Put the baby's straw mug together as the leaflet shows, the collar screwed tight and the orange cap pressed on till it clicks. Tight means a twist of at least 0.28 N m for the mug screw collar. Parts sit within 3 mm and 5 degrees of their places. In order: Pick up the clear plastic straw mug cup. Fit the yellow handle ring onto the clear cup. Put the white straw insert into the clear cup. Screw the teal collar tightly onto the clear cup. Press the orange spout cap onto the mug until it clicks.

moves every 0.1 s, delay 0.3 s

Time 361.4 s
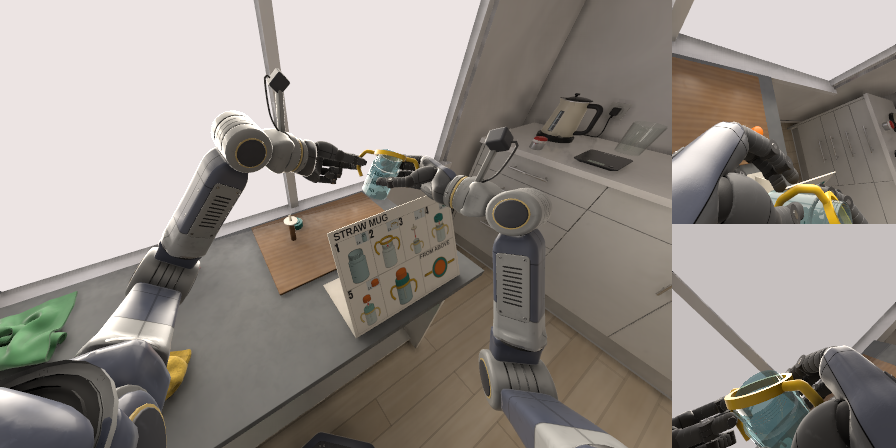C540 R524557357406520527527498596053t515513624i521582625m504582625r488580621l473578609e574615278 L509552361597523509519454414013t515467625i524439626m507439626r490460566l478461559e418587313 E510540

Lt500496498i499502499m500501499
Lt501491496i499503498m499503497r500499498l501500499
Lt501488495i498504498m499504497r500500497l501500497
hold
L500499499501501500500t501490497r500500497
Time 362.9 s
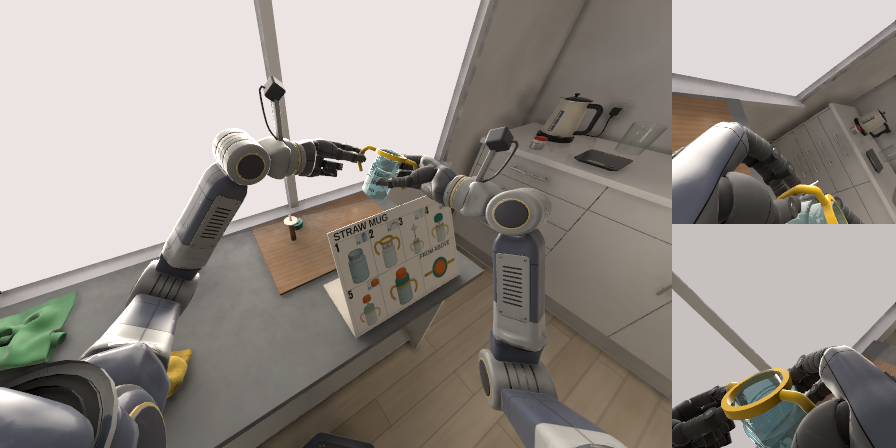C540 R524556357406520527527498596053t515513624i521582625m504582625r488580621l473578609e574615278 L510550363598519505510478403004t515462624i523443626m506443625r491460558l479460553e416593309 E510540

L501497500509503499500
L501498499
Lr500498499
L500499498501500500500
hold
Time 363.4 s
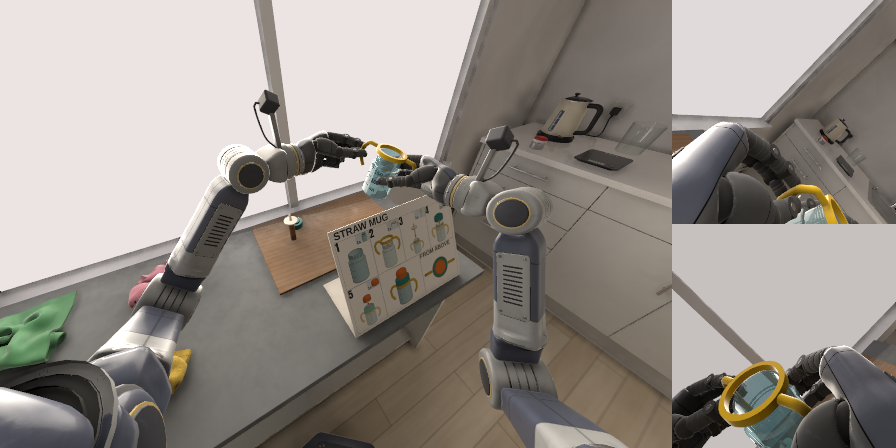C540 R524556357406520527527498596053t515513624i521582625m504582625r488580621l473578609e574615278 L510547364599516501501502400004t515462624i523443626m506443625r490459557l478458551e417599306 E510540

hold
L501499499499500499500
L501500499
L500500499499499498500
L500501499
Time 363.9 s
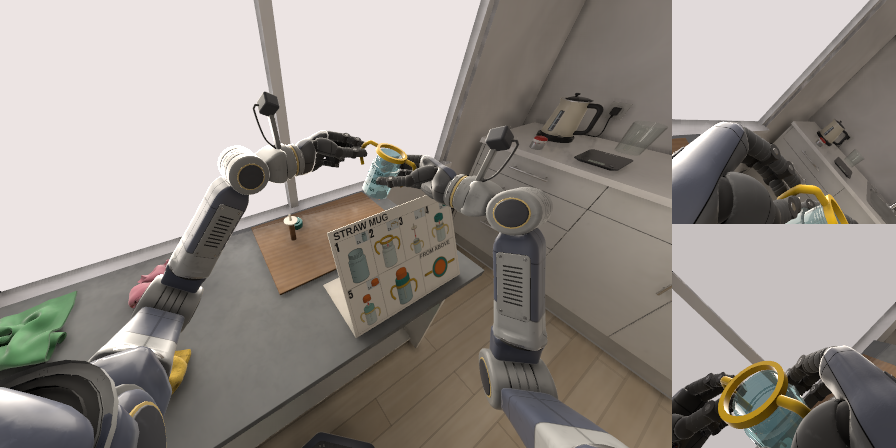C540 R524556357406520527527498596053t515513624i521582625m504582625r488580621l473578609e574615278 L510547364599516501500504400004t515462624i523443626m506443625r490457556l478458551e417599306 E510540

L500501499500499498500
L500502499500499498500
L500502498
L500502498
L499501499
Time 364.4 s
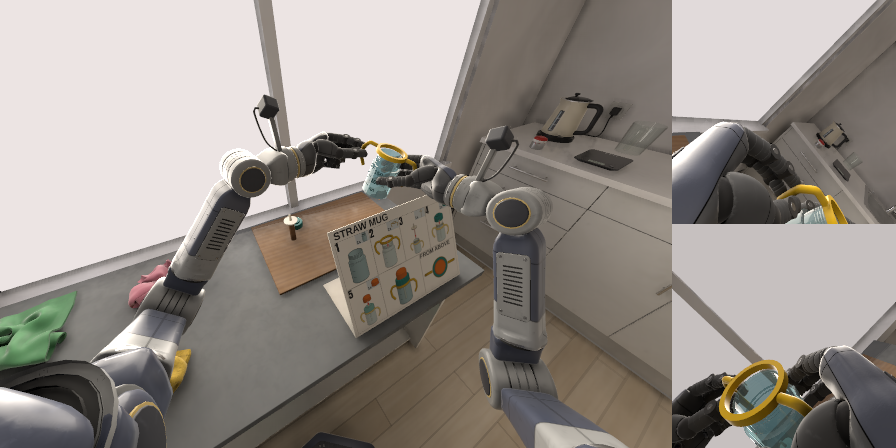C540 R524556357406520527527498596053t515513624i521582625m504582625r488580621l473578609e574615278 L510548365599513502502502400004t515462624i523443626m506443625r490457556l478458551e418601306 E510540

hold
hold
hold
L500500499t500491497i499505498
L500502499500499500500
L499504498500498500500
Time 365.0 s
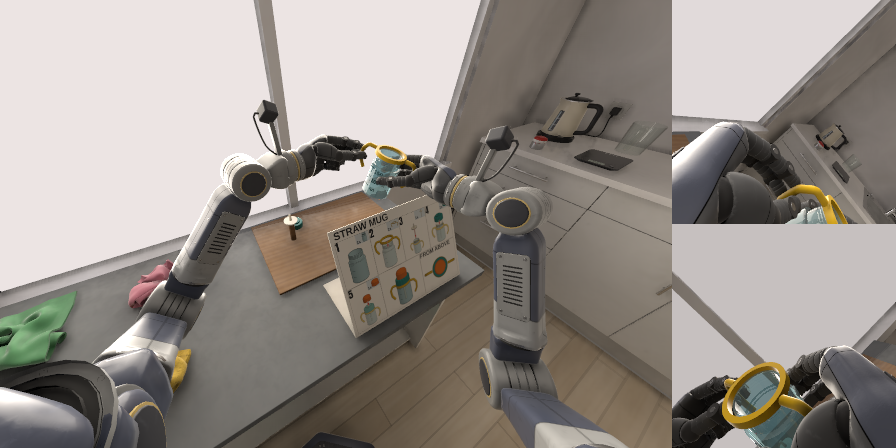C540 R524556357406520527527498596053t515513624i521582625m504582625r488580621l473578609e574615278 L510549365599512503502502400004t515462624i523443626m506443625r490457556l478458551e418602305 E510540

L498505498500498500500e497502496
L498506498500498500500
L498508498
L498507498500499500500
L499504498
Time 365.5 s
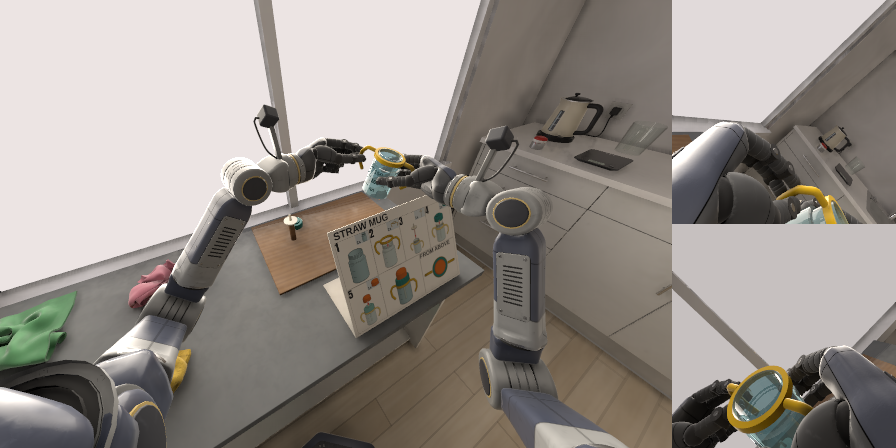C540 R524556357406520527527498596053t515513624i521582625m504582625r488580621l473578609e574615278 L510551365599512505505502400004t514462624i523444625m506443625r490457556l478458551e417604303 E510540

L500502498
hold
hold
L499499499t501493498i500503499m500503499
Lt500498500i500501500m500501500
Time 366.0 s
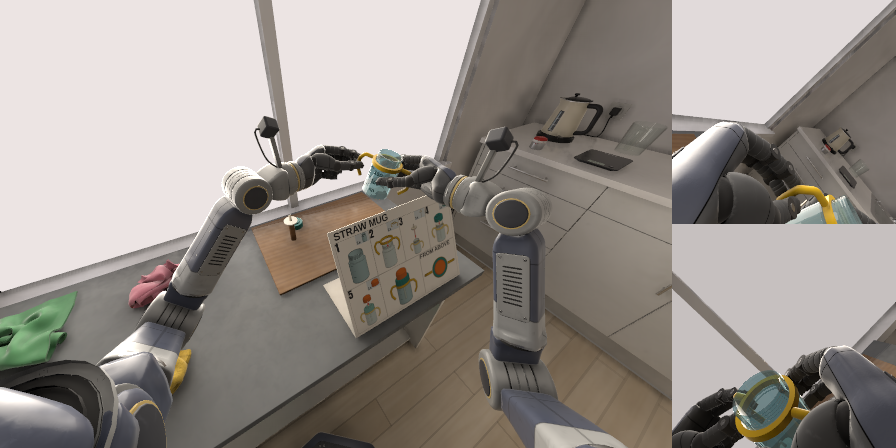C540 R524557357406520527527498596053t515513624i521582625m504582625r488580621l473578609e574615278 L509554364599512506506502400004t514462624i523444625m506443625r490457556l478458551e417606301 E510540

Lt500501500i500499500m500499500
Rt502525495i498487499m501493499r501499501 Lt500502500i500498500m500498500
Lt500503500i500497500m500496500
L499499498t500504500i500496500m500495500
L495499498t500510500i500490500m500490500r500502504l501502502
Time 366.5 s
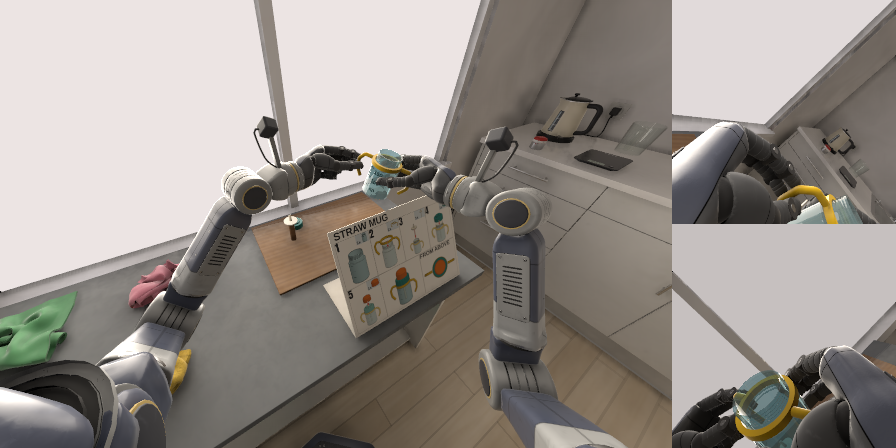C540 R524557357406520527527498596053t515513624i521582625m504582625r488580621l473578609e574615278 L509554364599512506506502400006t514464625i524443626m506442626r490457556l478458551e417606301 E510540

L489498498m500492500r500501504l500501503
L480499498500498501500t501506500r500502507l501502505
L472501500500497502500l500501503
R499500499 L466507504498494504500r500500504l501502503
R498500500500501499500 L463514507497490506500r500500502l500501503e484501487
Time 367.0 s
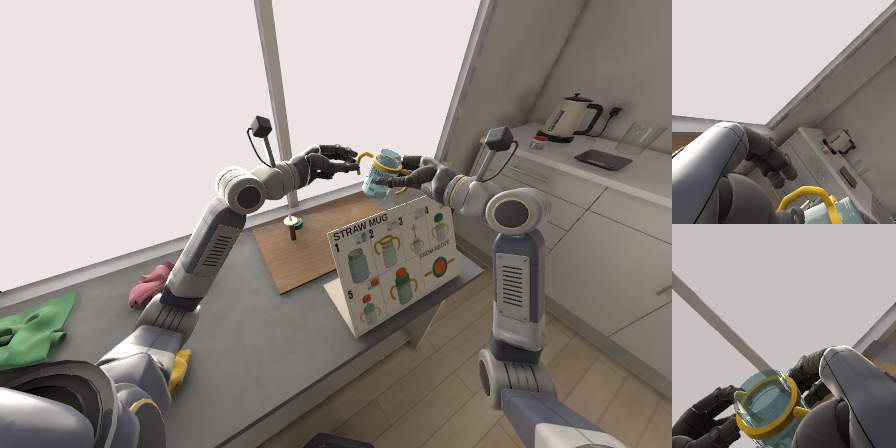C540 R524557357406520527527498596053t515514624i520583625m504583625r488580622l473578609e574615278 L505554364599512507507502400026t514473625i524433626m506432626r490458559l478459553e416607300 E510540

R494501504499504497500 L462521511496487508500r500500502e485503485
R489501508499507494500 L462527514495485509500e489505486
R484503512499510491500t500523495i500485498m501491498r500497500 L462530515495484509500r500500502l500500501e493507486
R481504515499512489500 L463531515495483508500e495508487
R479503516499513488500 L464532514495483508500
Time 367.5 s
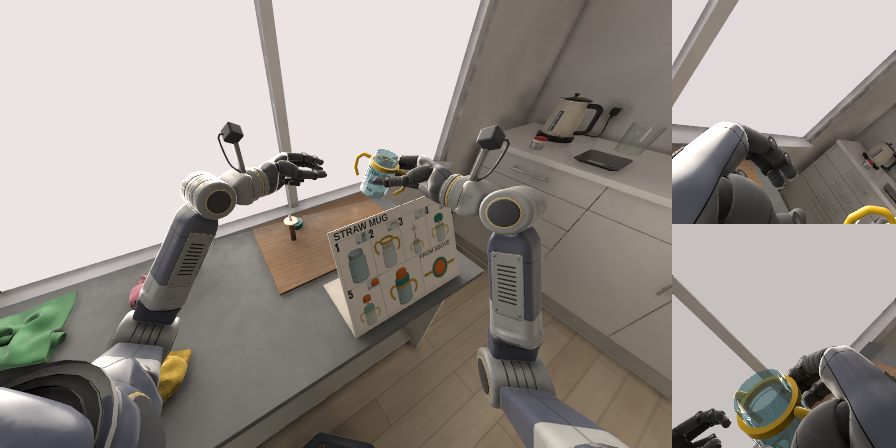C540 R522557359408523531531498595053t516514624i520583625m504583625r488580622l473578609e574615279 L485562370595523523524498403028t515474625i524431626m506431626r490459565l479461558e408608293 E510540

R479503515498513488500 L465533514496483508500
R482502513499511490500 L466534514496483507500
R487502510500509493500 L467535513496484507500
R492501505500506496500 L468535513497484507500e505510489
R497500502500503498500 L469536514497484506500e506510490
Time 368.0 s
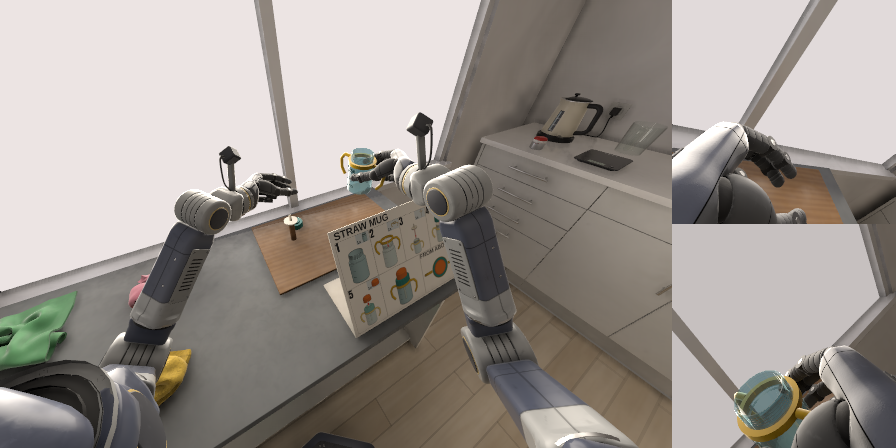C540 R512560368424542549550492586053t515514624i520582625m504582625r488580622l473578609e569608288 L465580379578539548554496416028t515474625i524431626m506431626r490459566l478461559e407613285 E510540

R500500500t501524495i500487499m500492499 L473536514497485505500e509511492
L480535514498487505500e511510495
L490533515499491504500e512508498
L499532516499494502500e512506501
L506529515e510504503
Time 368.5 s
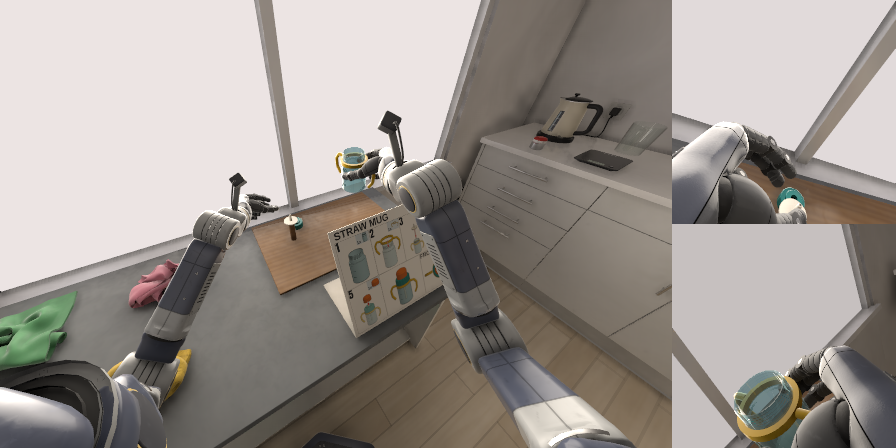C540 R509561371430547554556489582053t515514624i520582625m504582625r488580622l473578609e565604291 L447601388557550565576499435028t515474625i524431626m506431626r490459566l478461559e410620279 E510540

L510524513e508502505
L509517510
L506510506
L503504502
hold
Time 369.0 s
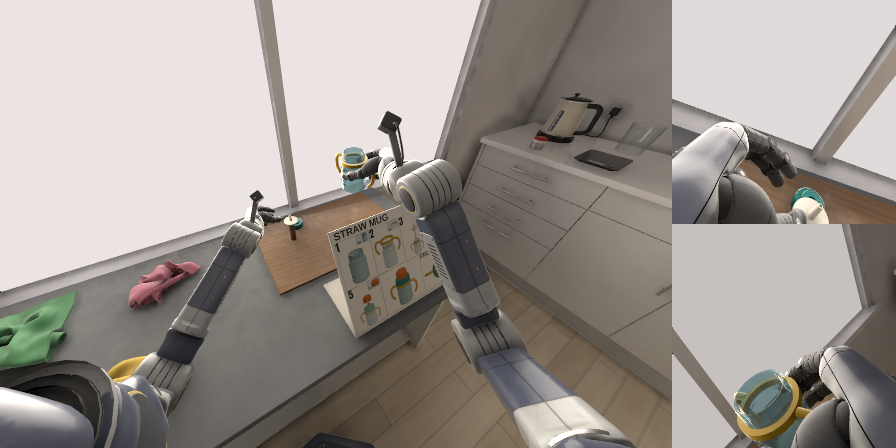C540 R509561371430547554556489582053t515514624i521582625m504583625r488580623l473578609e565604291 L448617397551553568580500440028t515474625i524431626m506431626r490459566l478461559e416623279 E510540

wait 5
L501498499
hold
hold
hold
L503502502t500494500i500506500m500506500
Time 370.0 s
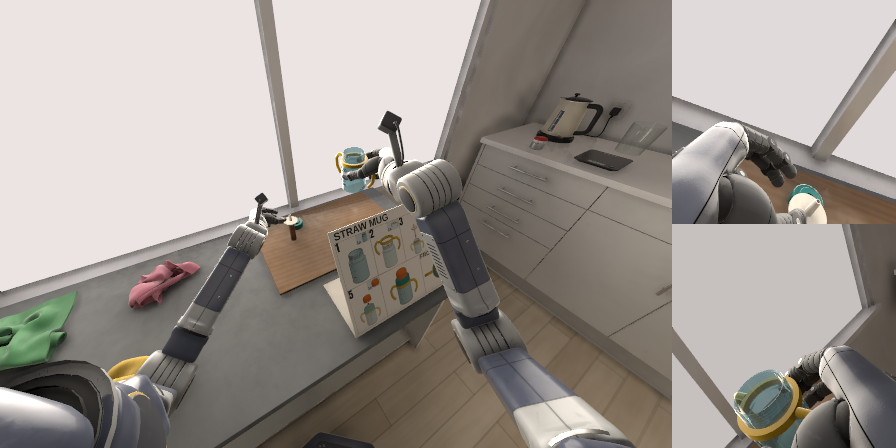C540 R509561371430547554556489582053t515514624i521582625m504583625r488580623l473578609e565604291 L449619398551552569580500441028t515474625i524431626m506431626r490459566l478461559e417623280 E510540

L506505506
L510508510t500498499i500501499m500501499
L513510513t500493498i500503499m500503499r500500499
L512510513t500499500i500501500m500501500r500501500
L509508511
Rt502524496r500497499 L506505506
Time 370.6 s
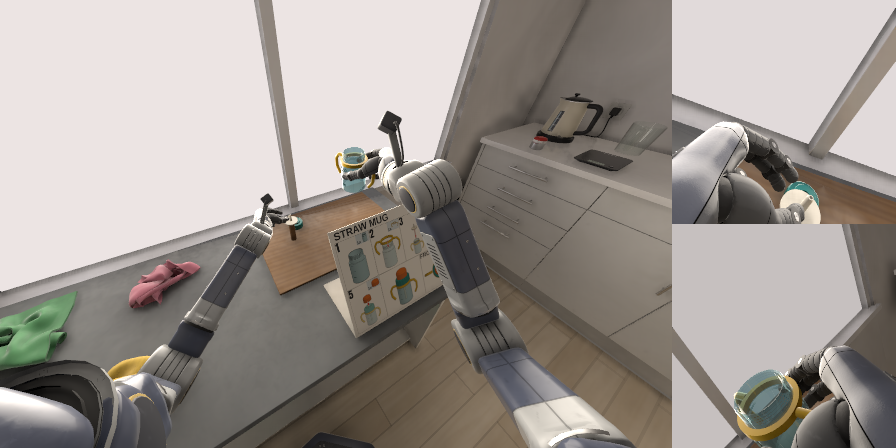C540 R509561371430547554556489582053t515514624i521582625m504583625r488580623l473578609e565604291 L452622402551552568580500441019t515470624i524436625m506435625r490459566l478461559e418623282 E510540

L504502503t500497500i500504500m500504500
L502500501t500495500i500505500m500505500
L501500500t500495500i500505500m500505500
Lt500495500i500505500m500505500
Lt500495500i500505500m500505500
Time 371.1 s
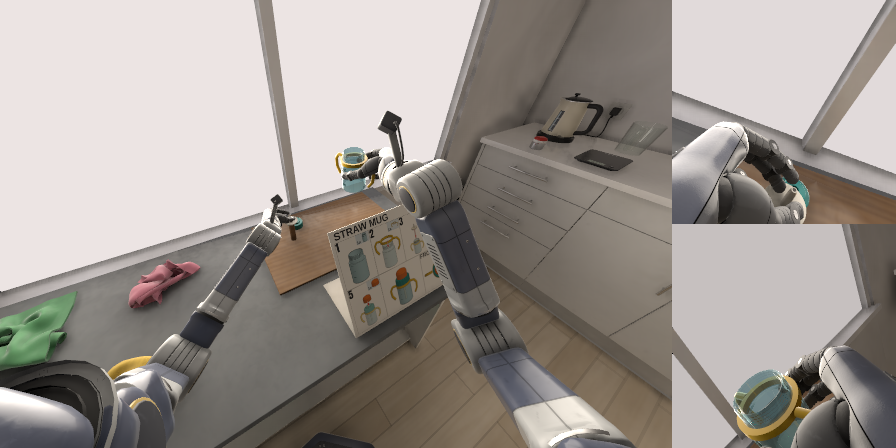C540 R509561371430547554556489582053t515514624i521582625m504582625r488580622l473578609e565604291 L456626407551552569580500441013t515467625i524439626m506439626r490460566l478461559e421622286 E510540

Lt500500499i500506500m500501500
Lt500497499i499502499m500502499
Lt500492497i499503498m500504498r500499498l501499499
Lt501489497m500504498r500500497l501500497
Lt501491497
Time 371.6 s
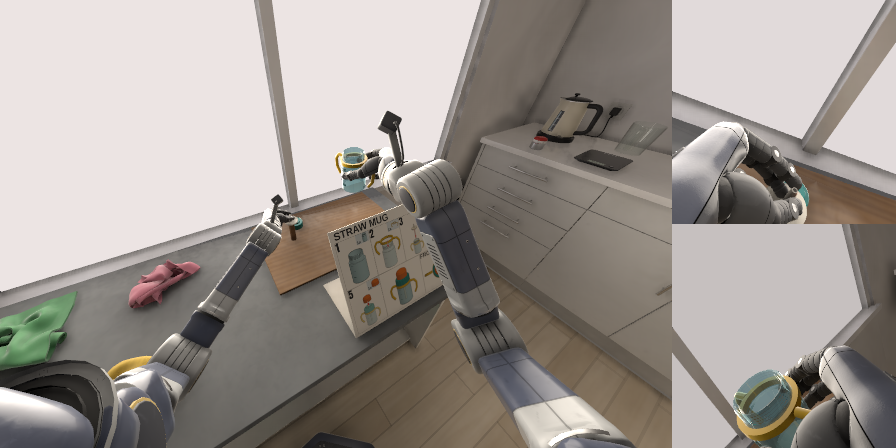C540 R509561371430547554556489582053t515514624i521582625m504582625r488580622l473578609e565604291 L456626407551552569580500441005t515464625i524445626m506443626r490460566l478461559e421622287 E510540

Lt501492498r500500497l500500497
L500495499r500500497
L500488499r500500497l500499498
L501476499e493491509
L501465498r500499498l500499498e491487513
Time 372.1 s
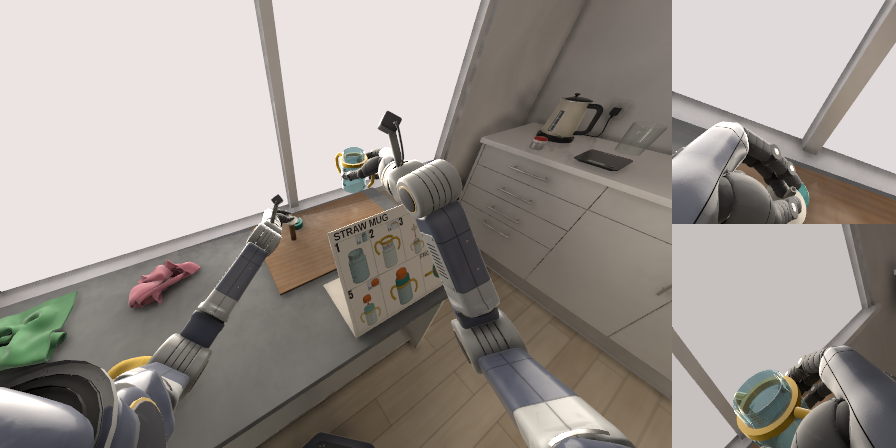C540 R509561371430547554556489582053t515514624i521582625m504582625r488580622l473578609e565604291 L456626407550552569581500441004t515463624i524445625m507443626r490460563l479461556e421622286 E510540

L500457499e492484516
L501455499r499499498e494482517
L502462499t500492497r499499498l500499499e496484515
L501472499i499504499m499505498e497488511
L501485499r500499499
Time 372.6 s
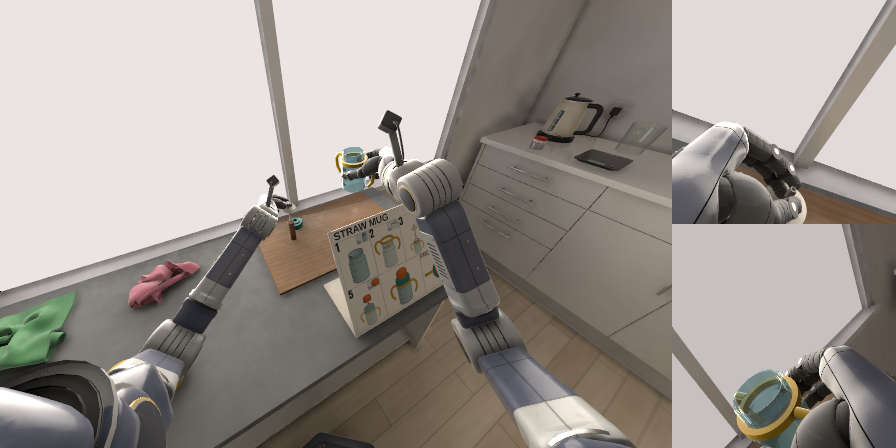C540 R509561371430547554556489582053t515514624i521582625m504582625r488580622l473578609e565604291 L455609407550552569581500441004t515463625i524445625m507444626r491459559l479460553e418616291 E510540

Lr500499499
Lt501492498l500500499
Rt500524496i500486499
L501498498t500494499i499503499m500503499
L502493497501501500500t500494498m500503498l501500501
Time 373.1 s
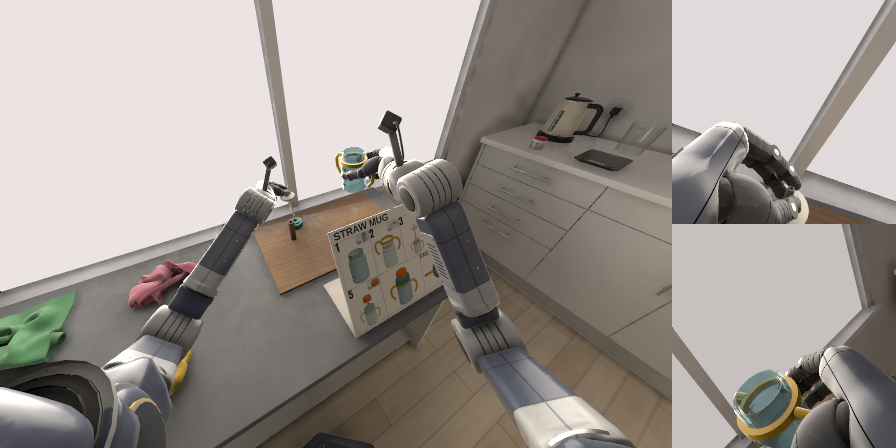C540 R509561371430547554556489582053t515514624i521582625m504582625r488580622l473578609e565604291 L456599407551552569580500441003t515462624i524445626m506444626r490458557l478459552e417611296 E510540

L505485495501502500500r500500501
L509475491500502501500
L514465488500503501500
L517458486500504501500e498479516
L519454485501504501500e498475518
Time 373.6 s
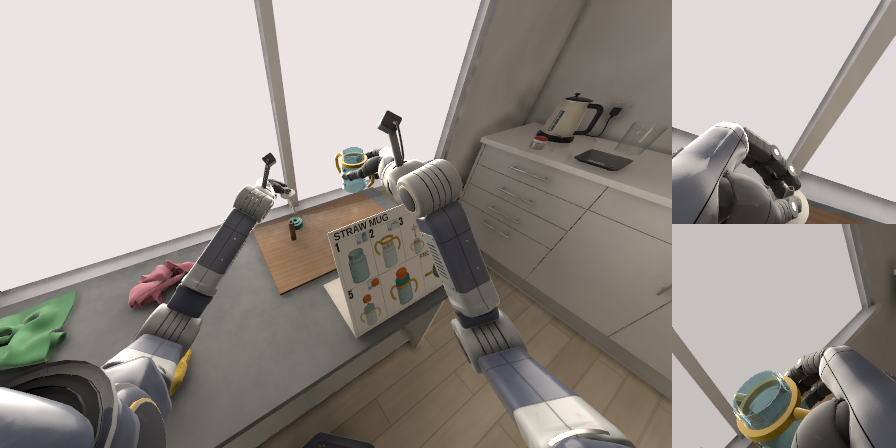C540 R509561371430547554556489582053t515514624i521582626m504582625r488580622l473578609e565604291 L457595406552552568579500439003t516462624i524445626m506444625r490458558l479459552e416611297 E510540

L520452484501504502500e501474519
L520453484500505502500e504472520
L520453484500505501500t499493498e505471519
L521454483501505501500e507470518
L521454482501505501500e508469517
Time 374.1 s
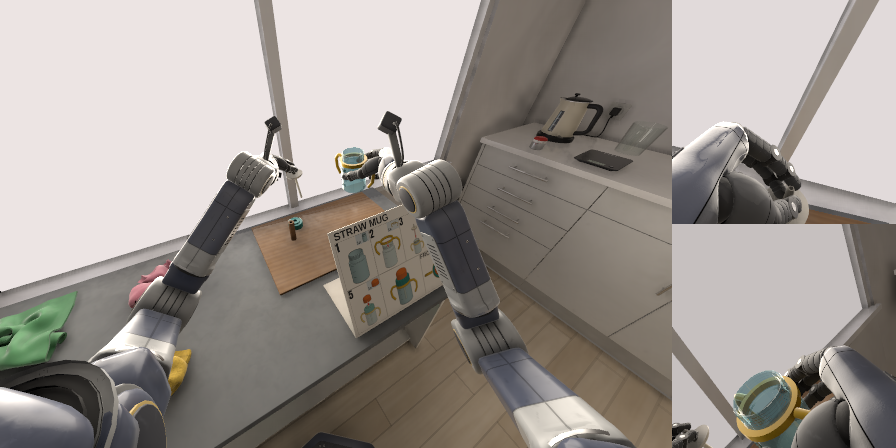C540 R509561371430547554556489582053t515514624i521582626m504582625r488580622l473578609e565604291 L467572398555553565575503434003t516462624i524445626m506444625r490458558l479459553e416600305 E510540

L522455481501505501500t500493498i499504499m500504499r500500499e510468516
L523456481501505501500e513467515
L524457480501506502500e514467513
L526458479501506502500t500492498l500500499e517467512
L527459478501506501500e518467510
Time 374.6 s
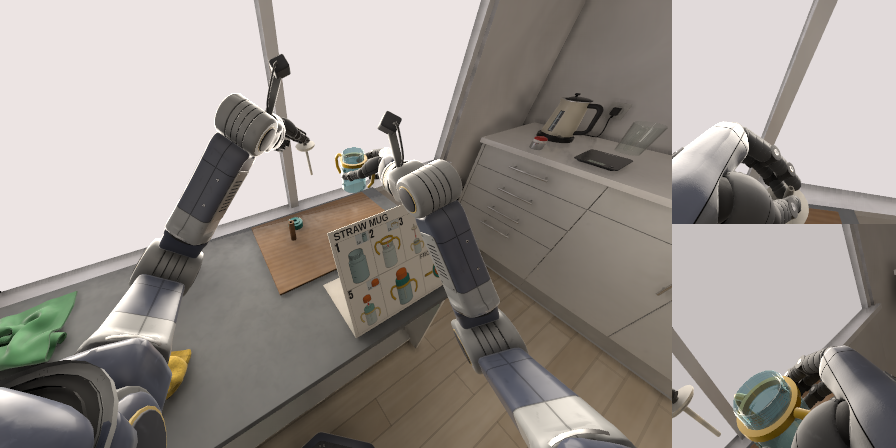C540 R509561371430547554556489582053t515514624i521582626m504582625r488580622l473578609e565604291 L478547389560553560568505427003t515462624i524445626m506444625r490458558l479459553e420583315 E510540

Re500500500 L528461477501507501500e518468507
L529463477502507501500i499504498r500499499e518469505
L528469477502507501500t500492497m500505498e520475504
Rt502524495r499498500 L526477479501506501500e519482503
L521492484501505501500e513494502
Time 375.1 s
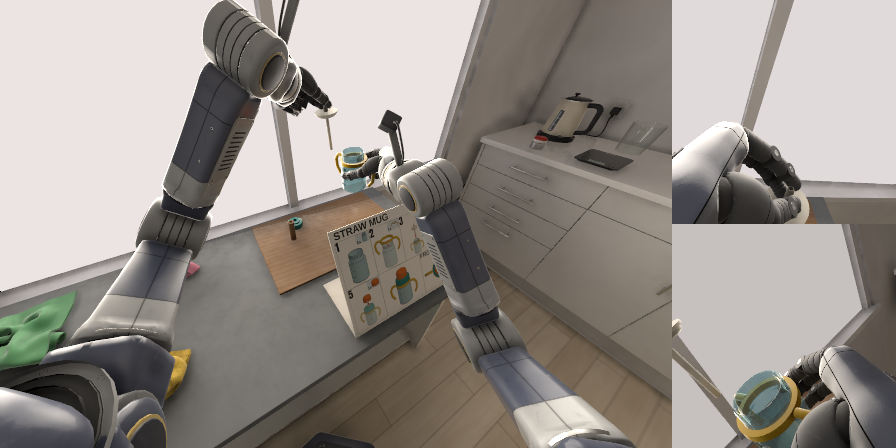C540 R509561371430547554556489582053t515514624i521582626m504582625r488580622l473578609e564604291 L493525377565554553559508420003t515462625i523445626m506444626r490458557l478459552e429565320 E510540

L515508490e504505501
L508523495501501500500
L504531499
L502534500500501500500
L503533500
